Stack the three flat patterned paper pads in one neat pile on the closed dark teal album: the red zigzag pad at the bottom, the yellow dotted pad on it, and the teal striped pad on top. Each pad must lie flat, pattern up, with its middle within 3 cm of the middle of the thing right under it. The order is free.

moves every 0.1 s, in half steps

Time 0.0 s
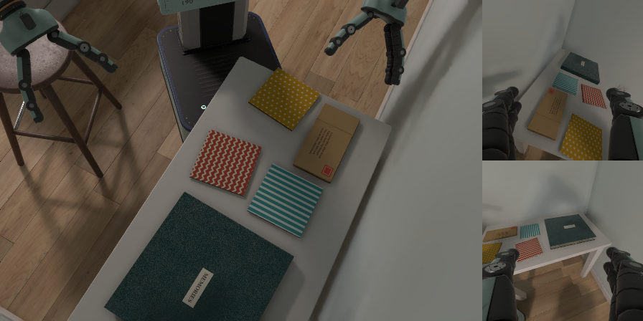C566 R425708384557556440426505433152t500408677i515590678m485590678e414610485 L589725420466546418408466518152t500592677i515409678m485409678e618616520

hold
Rt500498499i500503499m500503499
Rt500490494i500510495m500510495
Rt500480487i500520488m500520488
Rt500476483i500521486m500521486
Rt500481485i500519487m500519487
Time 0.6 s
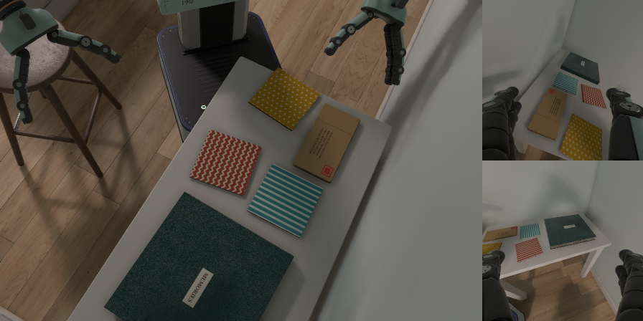C566 R425708384557556440426505433152t500386662i515610666m485610666e414610485 L589725420466546418408466518152t500592677i515409678m485409678e618616520

R500500500
Rt500497497
Rt500501499
Rt500504503i500500499m500500499
R513508500500498500500t500508507i500496502m500496502
R531522498501494502500t500510509i500492504m500492504
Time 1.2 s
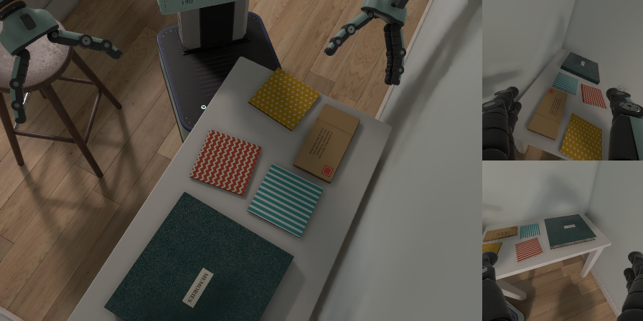C566 R426709384558556440426505433152t500384659i515617661m485617661e414611485 L589725420466546418408466518152t500592677i515409678m485409678e618616520

R551536496499490504500t500511509i500490506m500490506
R567548493499488504500t500511509i500489508m500489508
R580556493499484504500t500511508i500489508m500489508
R586560493499482504500t500507504i500489508m500489508
R590560492499482504500t500507504i500493505m500493505
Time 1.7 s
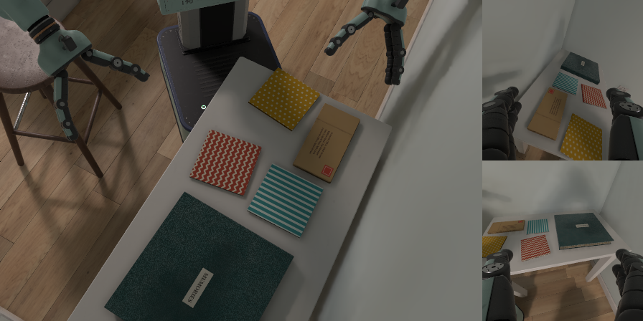C566 R444722382563558448435502424152t500400672i515601672m485601672e412615476 L589725420466546418408466518152t500592677i515409678m485409678e618616520

R590560494498482507500i500494504m500494504
R592562493498480507500i500494503m500494503
R590562494498480507500t500501500
R590560492498480507500t500505502i500493503m500493503
R590560494498480507500t500499499i500499500m500499500
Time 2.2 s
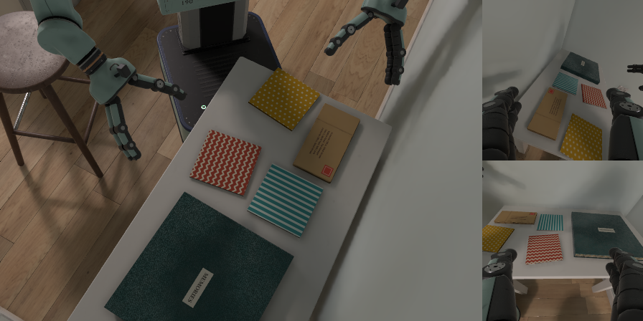C566 R468738380568561459450497414152t500406675i515593677m485593677e412624460 L589725420466546418408466518152t500592677i515409678m485409678e618615520

R592562493497482505500t500502501i500498501m500498501
R590564494499482504500t500498499i500502499m500502499
R588564492499484504500t500499500
R588564492497486505500
R584566494497488505500
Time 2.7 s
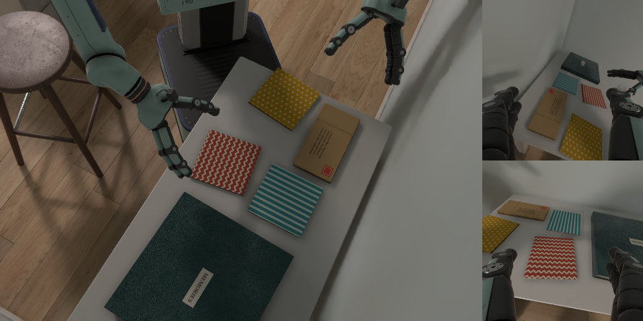C566 R492755378571563469465494407152t500405675i515593676m485593676e416638442 L589725420467546418408466518152t500592677i515409678m485409678e618615520

R580564493497490503500
R566558495499492503500
R549548497
R531532498
R516516499
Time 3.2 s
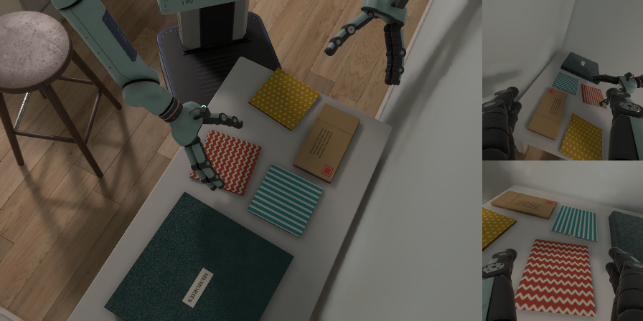C566 R508769377572564473471493405152t500405675i515593676m485593676e420652430 L589725420466546418408466518152t500592677i515409678m485409678e618616520

R506506498
hold
hold
R498502501
R497524503
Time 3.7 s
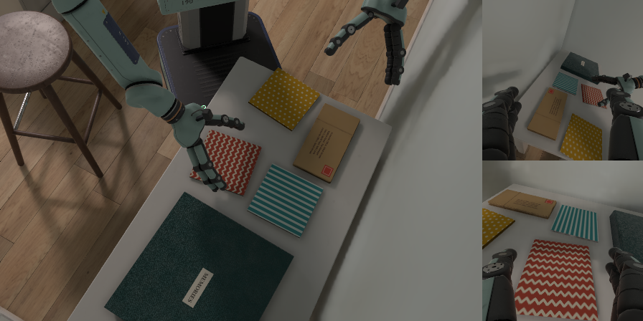C566 R509771377572564473470493405152t500405675i515593676m485593676e420653430 L589725420466546418408466518152t500592677i515409678m485409678e618616520

R495548504e480548485
R494556502
R494546502
R498524501
R499512503
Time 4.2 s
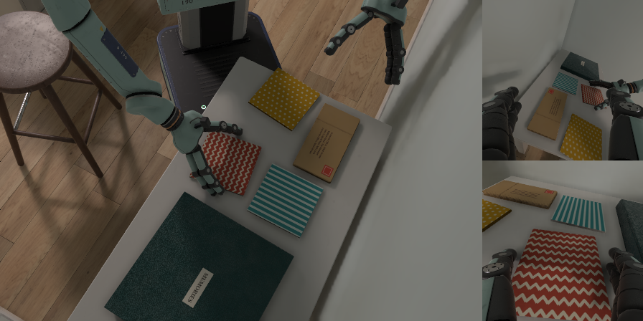C566 R508780378572564474470495405152t500405675i515593676m485594676e417663427 L589725420466546418408466518152t500592677i515409678m485409678e618615520

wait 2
Rm500499501
R497508499t500506501i500498501m500498501
R497504499t500509502i500495502m500494503
R499502496t500512502i500492502m500490503
Rt500509502i500493501m500487502
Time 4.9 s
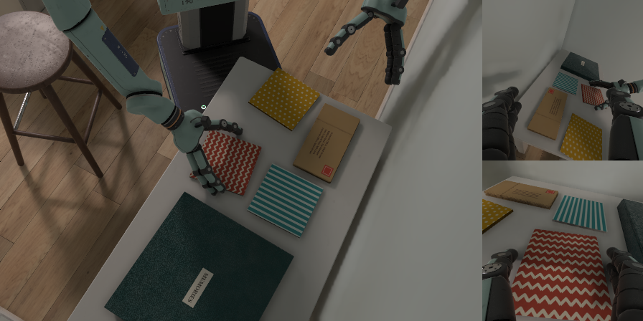C566 R508780378572564474470495405152t500409675i515589678m485593677e418662427 L589725420466546418408466518152t500592677i515409678m485409678e618616520

Ri500495500
Rt500506501i500496500m500493501
Ri500495500m500493501
hold
R489506499t500506502i500501500m500496502
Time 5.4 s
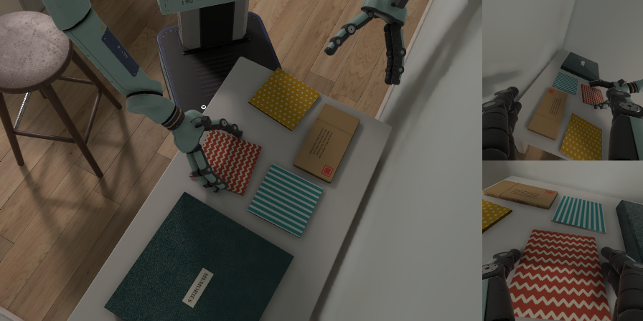C566 R508780378572564473470494405146t500413675i515579678m485584677e418662427 L589725420466546418408466518152t500592677i515409678m485409678e618616520

R474506504499502503500i500499500m500494502
R456506508499504503500t500506503i500498501
R441506513499508503500t500505502
R429506515499510503500i500498500m500495501
R420506518499510503500
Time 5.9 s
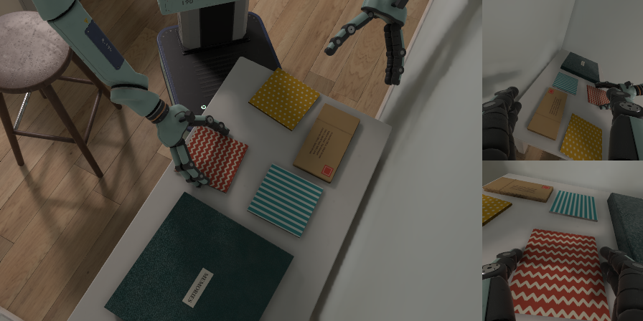C566 R496780381570564469464494407142t500415677i515578679m485583677e411660431 L589725420466546418408466519152t500592677i515409678m485409678e618616520

R418506518498508501500
R423506517499508503500
R435506515499506503500t500505501i500499500m500494502
R449506512499506503500
R465506509
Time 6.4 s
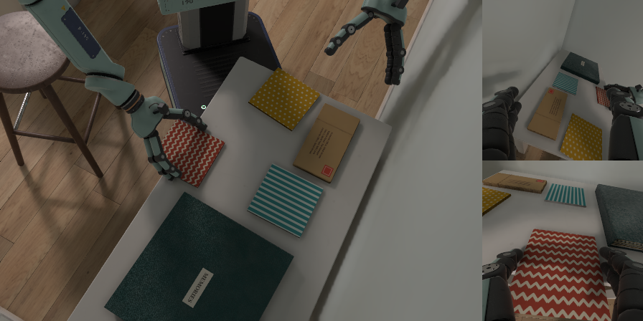C566 R480780385568564464458494410141t500416677i515577679m485583677e402657438 L589725420466546418408466519152t500592677i515409678m485409678e618616520

R480506504499502503500
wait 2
R496504499t500503501m500495501
Rt500501500m500498500
R496502499t500499500m500501500
R494502502i500501500
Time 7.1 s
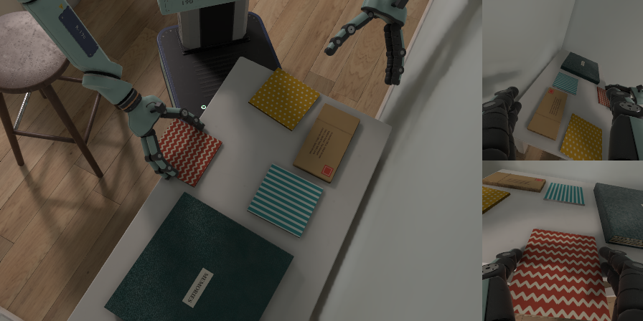C566 R479780385568564464457494410143t500415676i515577679m485584677e401657439 L589725420466546418408466518152t500592677i515409678m485409678e618616520

R491502505t500499500i500502500m500501500
R484502507t500499500m500501500
R470504516t500497500i500504500m500503500
R461510521t500495501i500509500m500506501
R470520516t500494499i500510499m500508499
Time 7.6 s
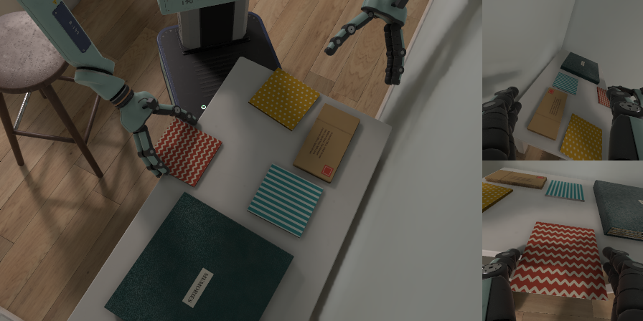C566 R472781388567564464457494410152t500409677i515585678m485590677e399656442 L589725420466546418408466519152t500592677i515409678m485409678e618616520

R486526509t500493498i500510498
R496518501t500496498m500502499
Ri500504499
R500500500
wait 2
R501500502t500508502i500496502m500497502
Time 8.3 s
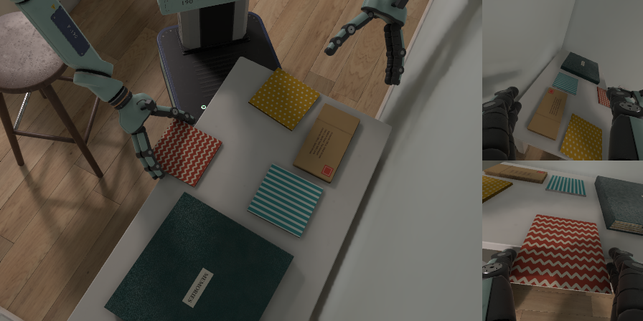C566 R472784389567564463458493410152t500405675i515593677m485594676e397659441 L589725420466546418408466518152t500592677i515409678m485409678e618616520

R501500504t500511502i500493502m500494502
Rt500513501i500490501m500490501
Rt500508501i500489500m500501500
Rt500497501i500490500m500503500
Rt500504503i500498501m500490503
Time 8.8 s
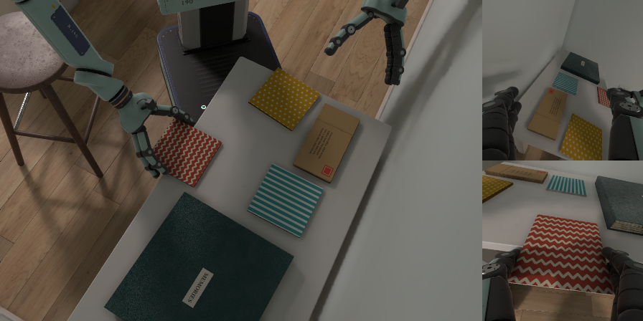C566 R472784389567564463458493410148t500415677i515579678m485593677e397659441 L589725420466546418408466518152t500592677i515409678m485409678e618616520

Rt500515505i500496503m500477506
Rt500526505i500491504m500474506
Ri500489503m500479505
R502498499i500490502m500478505
R505480496i500493501m500475506
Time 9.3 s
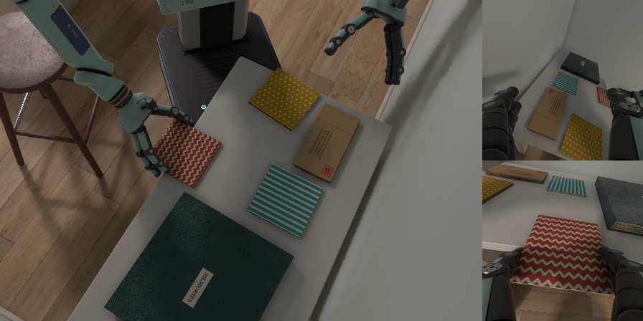C566 R472784389567564463458493410140t500420678i515576681m485588677e397659441 L589725420466546418408466518152t500592677i515409678m485409678e618616520

R510456491m500474506e507464515
R518434477500502500500e518450515
R522426465e532440513
R524426446499502498500e539450504
R523430429497504497500e542460499
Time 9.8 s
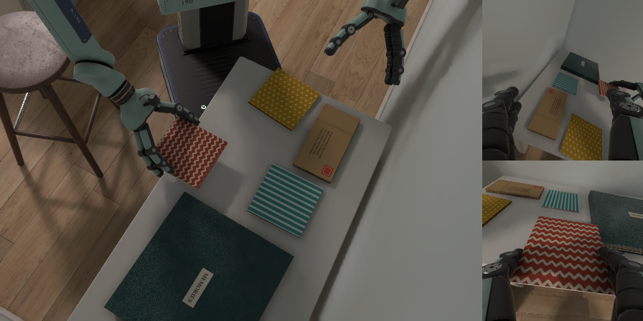C566 R476768382567564463457493410140t500420678i515576681m485588677e403647444 L589725420466546418408466518152t500592677i515409678m485409678e618616520

R521440417497504497500e542472488
R519452410499504498500m500473507e542486480
R514462401499506498500e542500474
R509472398497506499500e541510470
R505478398497506497500
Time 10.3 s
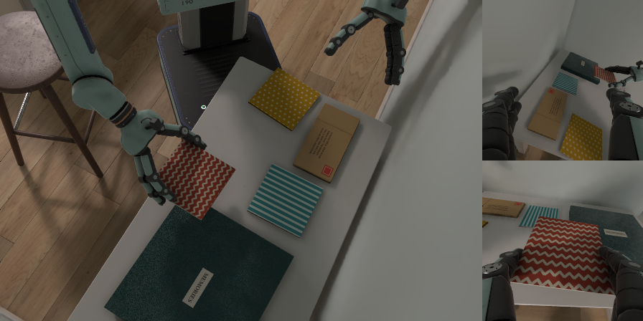C566 R481756358567563459453493412140t500420678i515576681m485588677e415644438 L589725420466546418408466518152t500592677i515409678m485409678e618616520

R502484396497506497500
R499492393497508499500m500472507
R499496393497508499500
R498502396497506499500
R496510396497506499500
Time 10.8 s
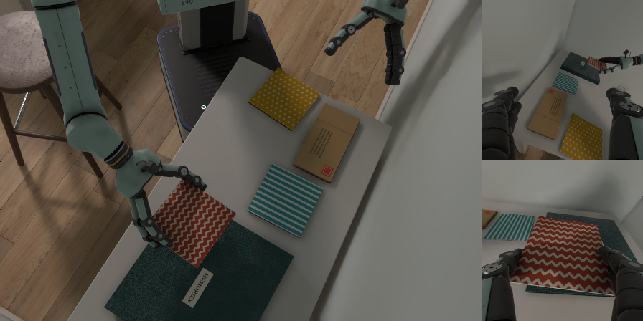C566 R481754330566561456449493414140t500420678i515576681m485588677e426654427 L589725420467546418408466518152t500592677i515409678m485409678e618616520

R496518404497506499500
R497522415497506499500t500519503i500493501m500471507
R499522433
R501522451498504501500
R498514475
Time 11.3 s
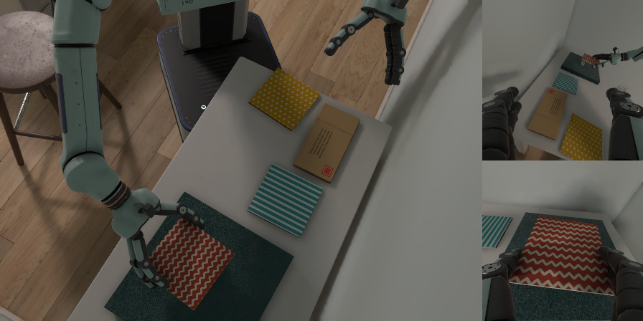C566 R480760310565561454447493416140t500419678i515576681m485588677e435671418 L589725420466546418408466518152t500592677i515409678m485409678e618616520

R499504492
hold
R500500500497502499500
hold
Ri500495501m500470507
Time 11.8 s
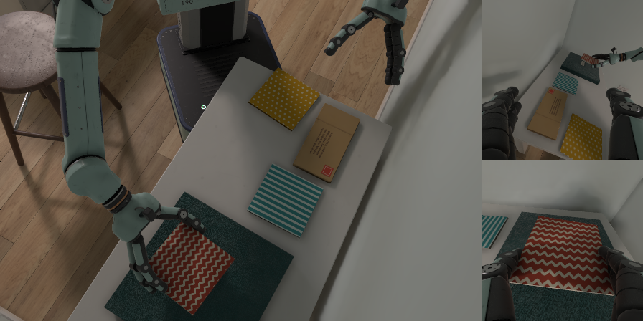C566 R480760309564560452445493417140t500419678i515575681m485588677e435672417 L589725420466546418408466518152t500592677i515409678m485409678e618616520

hold
R505504496503502503500
R519510487507504508500
R534518483509506514500
R540526481509506516500
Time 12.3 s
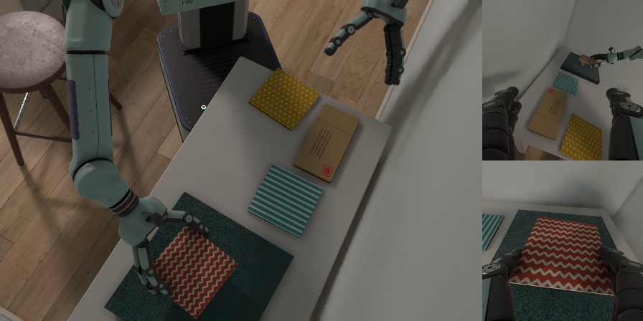C566 R484763306560565454444493418140t500419678i515575681m485588677e441673416 L589725420466546418408466518152t500592677i515409678m485409678e618616520

R534530483509506514500
R525532486508506510500
R516528491504504507500
R507524496m500469507
R502514499501500502500
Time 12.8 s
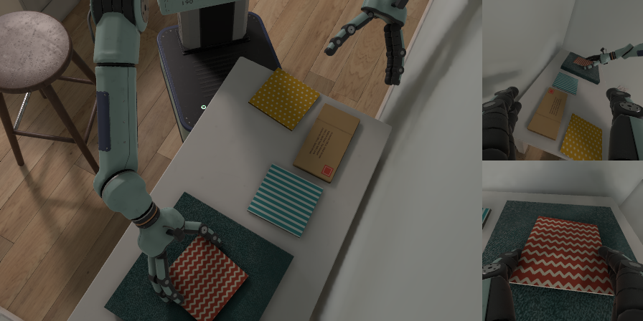C566 R490771303553572456441493419140t500419678i515575681m485588677e452680413 L589725420466546418408466518152t500592677i515409678m485409678e618616520

R500506500
hold
hold
Rt500510503i500498501m500484505
Rt500499500i500499500m500500501
Ri500501500m500500501
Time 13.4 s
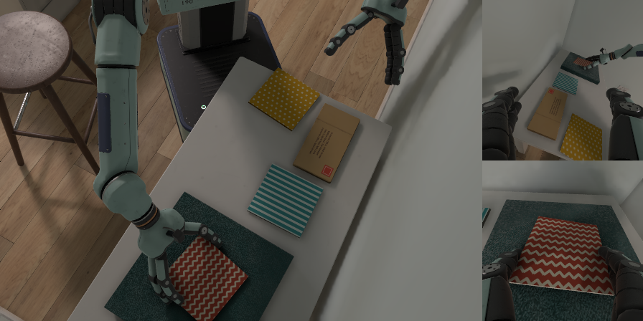C566 R490771303553573456441494419142t500418677i515575681m485589677e452680413 L589725420466546418408466518152t500592677i515409678m485409678e618616520

Rm500499500
Rt500500501i500502500m500499501
Rt500499500i500502500
Rt500496501i500506500m500503500
Rt500493500i500511498m500505498
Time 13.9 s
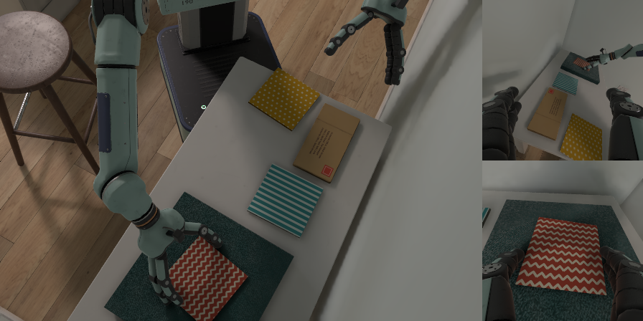C566 R490771303553573456441494419147t500416678i515580681m485591677e452680413 L589725420466546418408466518152t500592677i515409678m485409678e618616520

Rt500492499i500511497m500503499
Rt500490497m500500501
Rt500492496i500504498m500498501
Rt500494497i500503499
hold
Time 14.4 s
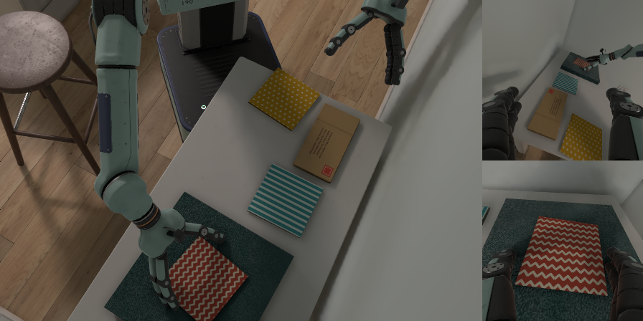C566 R490771303553573456442494419152t500403674i515591677m485592677e452680413 L589725420466546418408466518152t500592677i515409678m485409678e618616520

Rt500501501
Rt500504502
hold
Rt500503501
R501498502t500500499i500502499m500502499
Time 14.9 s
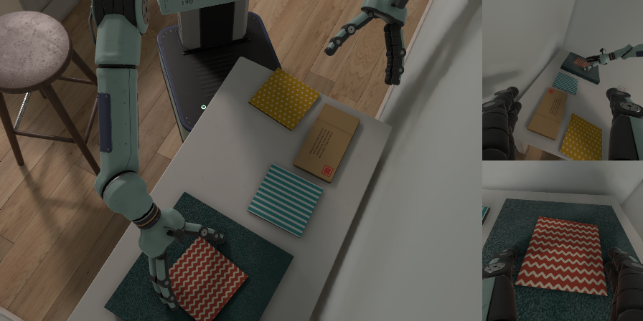C566 R490771303553573456442494419152t500405675i515592677m485592677e452680413 L589725420466546418408466518152t500592677i515409678m485409678e618616520

R506480511t500496497i500505497m500505497
R512462525t500491494i500508495m500508495
R522456548t500491494i500509494m500509494
R530464566
R536472579
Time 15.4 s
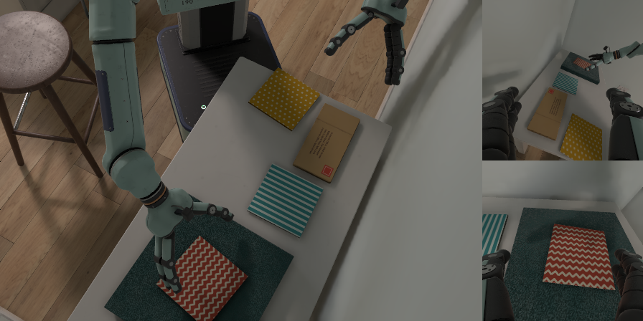C566 R495763314552572455441493419152t500396669i515602671m485602671e450664417 L589725420466546418408466519152t500592677i515409678m485409678e618616520

R543478587t500499500
R546482595503498501500
R547486600e486436534
R548490602503496501500e479448532
R547494598
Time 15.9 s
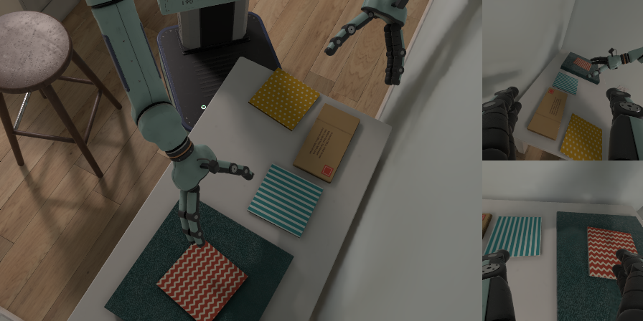C566 R507759340552573456442492419152t500395669i515603670m485603670e444646426 L589725420466546418408466519152t500592677i515409678m485409678e618616520

R541498588
R534502573
R528504560503498501500
R525504557
R529502564502498499500
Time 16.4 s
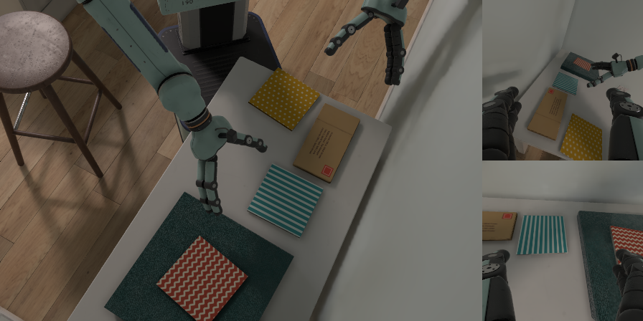C566 R516759358552574457443493418152t500395669i515603670m485603670e429648429 L589725420466546418408466519152t500592677i515409678m485409678e618616520

R537502581e448534500
R546504595499498496500e459536497
R550506602e466542492
R548508602499498496500
R548510602498498494500
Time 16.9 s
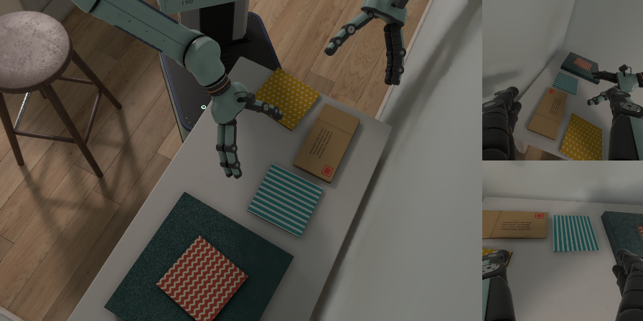C566 R527760383554573457444493418152t500395669i515603670m485603670e419658428 L589725420466546418408466519152t500592677i515409678m485409678e618616520

R549512604496498495500
R549516606496498495500
R549518604496498495500e523568467
R548520602e534572464
R547522600499498496500e551572464
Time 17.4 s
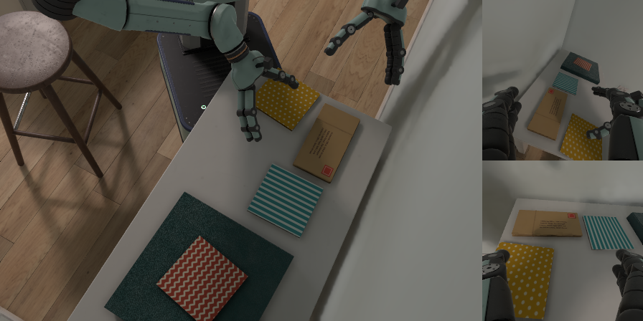C566 R540764410557569456444493417152t500395669i515603670m485603670e423675420 L589725420466546418408466518152t500592677i515409678m485409678e618616520

R545528599497498497500
R542530589497498497500
R533526569
R522520548
R513512527
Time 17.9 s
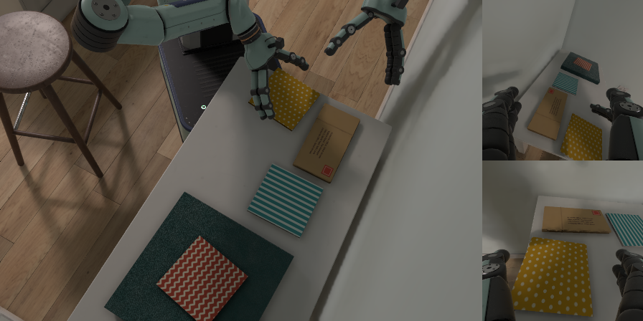C566 R549771429559567455445493417152t500395669i515603670m485603670e439690413 L589725420466546418408466518152t500592677i515409678m485409678e618615520

R507508515
Re502514499
hold
hold
R500500500499500498500
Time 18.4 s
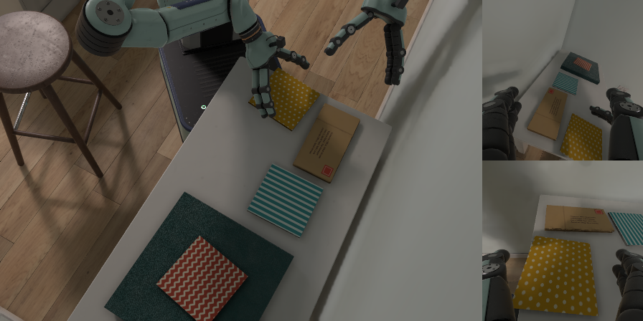C566 R550771430559567455445493417152t500395669i515603670m485603670e441693413 L589725420466546418408466518152t500592677i515409678m485409678e618616520

hold
R498500501
hold
hold
R500520500t500504503i500498502m500499502
R500540500t500508505i500495504m500495504
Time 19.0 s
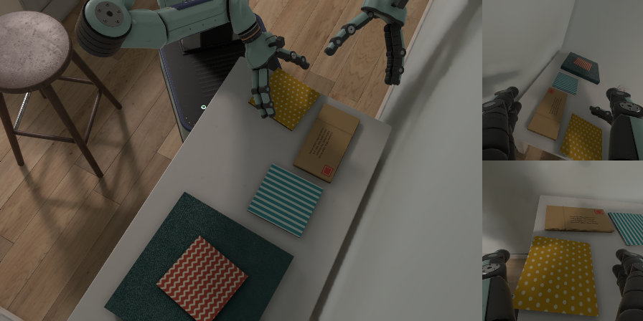C566 R550773430559567455445493417152t500396670i515603670m485603670e441695413 L589725420466546418408466518152t500592677i515409678m485409678e618616520

R500544500t500510506i500491506m500491506
R498534501t500511505i500489506m500489506
R498518501t500511503i500488504m500489504
Ri500489502m500489502
Rt500503500i500493501
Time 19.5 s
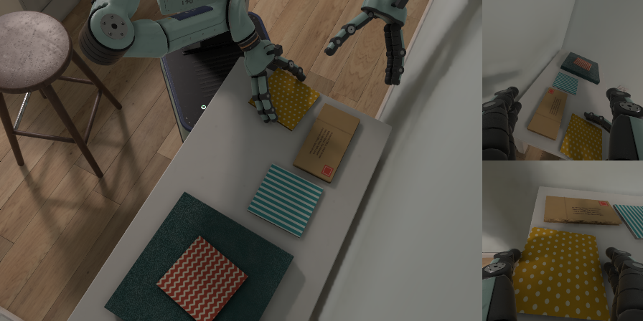C566 R549780430559567455445493417152t500413677i515587678m485588677e441702413 L589725420466546418408466518152t500592677i515409678m485409678e618615520

R500500500t500488496i500495500m500493501
Ri500495500m500493501
Rt500504502i500498501m500496502
Rt500512504i500499501m500496502
R498502501
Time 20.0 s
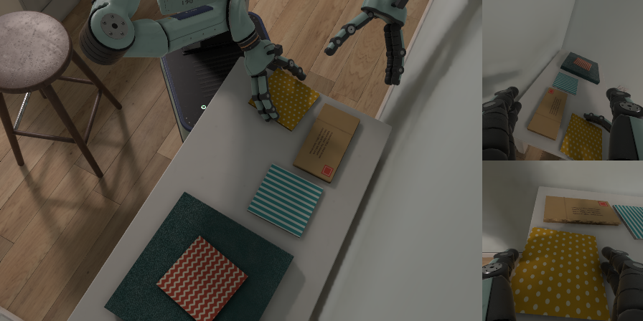C566 R549780430559567455445492417149t500411677i515581679m485584678e441701413 L589725420466546418408466518152t500592677i515409678m485409678e618616520

R487502492m500496501
R473502481502498499500i500499500
R455502471t500503501e431478514
R441504462502496499500i500499500e415474523
R430504453t500505501i500499500
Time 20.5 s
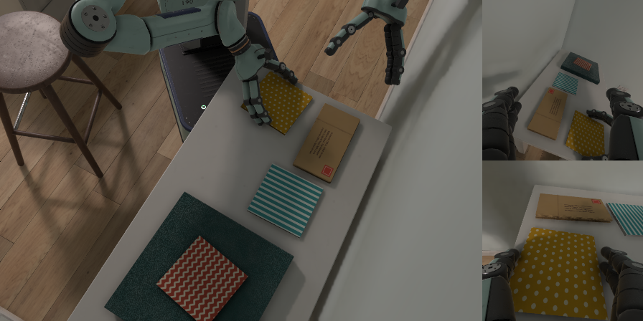C566 R542780425560567456447493416149t500408675i515580679m485581679e429697415 L589725420466546418408466518152t500592677i515409678m485409678e618616520

R418506442500496500500m500498500
R414506442498494501500i500499500
R409506441498494501500t500506502m500497500
R409506439498496501500i500499500
R409506439498496501500t500506502i500499500
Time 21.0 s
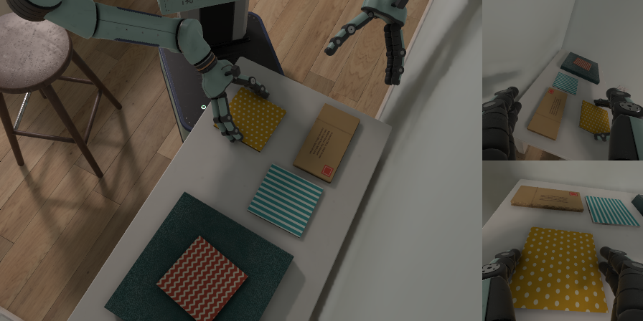C566 R520779411563566458450493414145t500412676i515578679m485580678e404683428 L589725420466546418408466519152t500592677i515409678m485409678e618616520

R411506441498494501500t500507502i500499500m500497501
R409506439498494501500
R409506439498494501500
R409506441498496501500
R412506442498496501500
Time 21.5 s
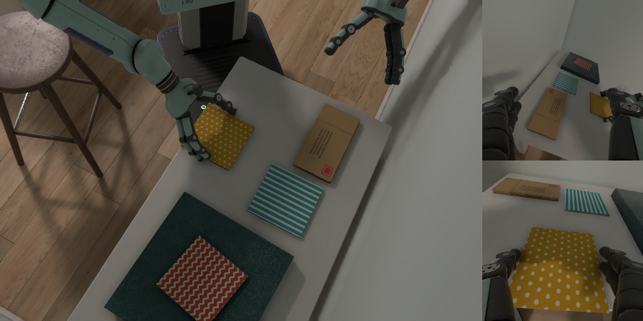C566 R498779396566565461454493411144t500413676i515577679m485581678e388676442 L589725420466546418408466519152t500592677i515409678m485409678e618616520

R414506444498496501500
R422506448498496501500
R433506457498496501500t500505501i500499500m500495501
R446506465
R460506473
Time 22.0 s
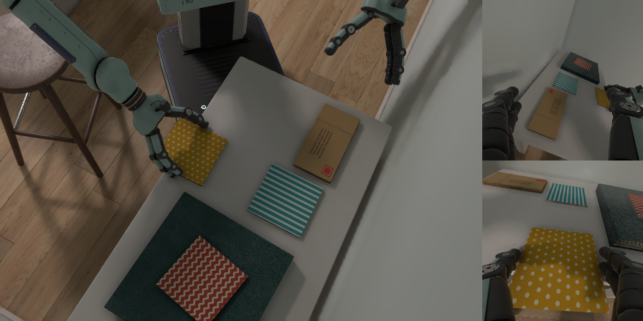C566 R480779385567564463457493410143t500413676i515576679m485581678e380677451 L589725420466546418408466519152t500592677i515409678m485409678e618616520

R475506483
hold
Rt500507502m500495501
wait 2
Rt500503501m500497501
R497504497t500499500m500499500
Ri500501500m500501500
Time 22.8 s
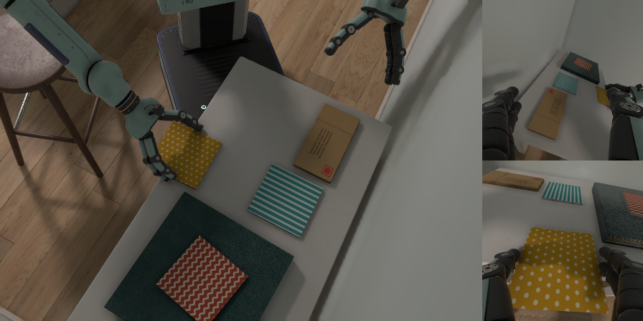C566 R478780383567564463457493410145t500411676i515576679m485580678e379678452 L589725420466546418408466518152t500592677i515409678m485409678e618616520

R496502499t500499500
R491502505500498500500i500502500m500502500
R484502509t500499500i500502500m500502500
R472504518498496501500t500496500i500506500m500506500
R464508524498494501500t500497501i500509500m500508501
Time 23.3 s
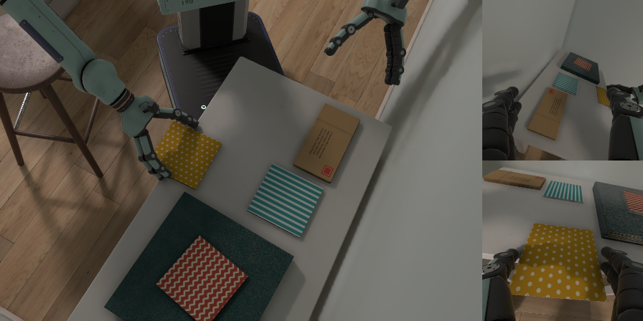C566 R473780385568564464459493409152t500407675i515582679m485586678e376678455 L589725420466546418408466518152t500592677i515409678m485409678e618616520

R471520520t500494499i500513498m500510499
R488524508t500496499m500505499
R496518501t500499499i500505498
L500500500
R500500500
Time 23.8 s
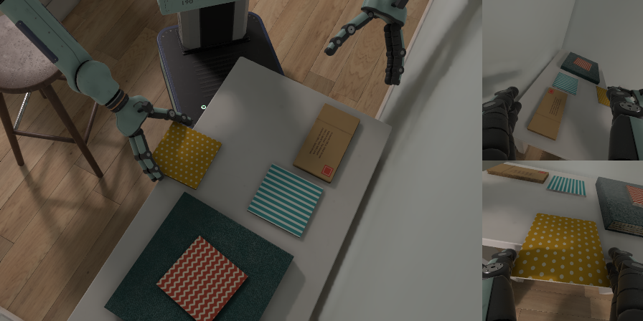C566 R470784387568564465460492409152t500405675i515593677m485593677e374682459 L589725420466546418408466518152t500592677i515409678m485409678e618616520

hold
hold
R501500502t500508502i500496501m500494501
R501500504t500511502i500493501m500491501
Rt500513501i500490501m500489501
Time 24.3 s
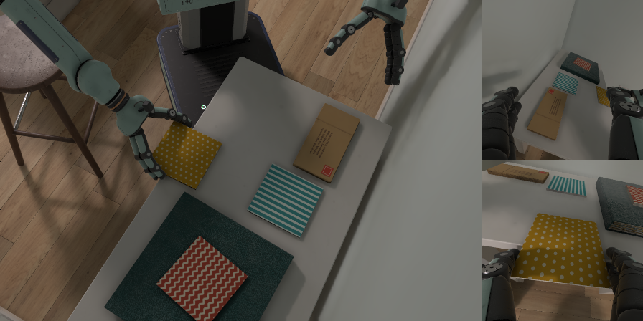C566 R471784388568564465460492409151t500413676i515587678m485587678e374682459 L589725420466546418408466518152t500592677i515409678m485409678e618616520

Rt500502501i500490501m500500501
Rt500496500i500495500
Ri500495500
Ri500496500
Rt500506502i500498501m500496502
Rt500515504i500493502m500489503
